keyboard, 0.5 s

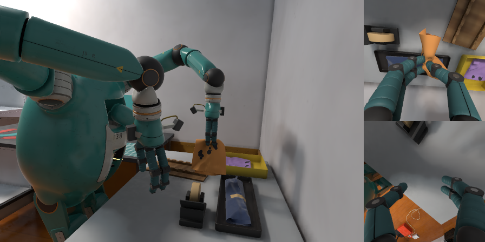R -65 219 518, 3 98 21, 52 16 -84, 70, tips 0 -44 145, 12 43 146, -12 43 147. L 119 217 853, 2 100 0, 17 0 99, 0, tips 0 10 145, 12 -5 146, -12 -5 147. Base. Camera 420, 1 17 99, 100 -5 0

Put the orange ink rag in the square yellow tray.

L> d71 f3 w34 e2 l2
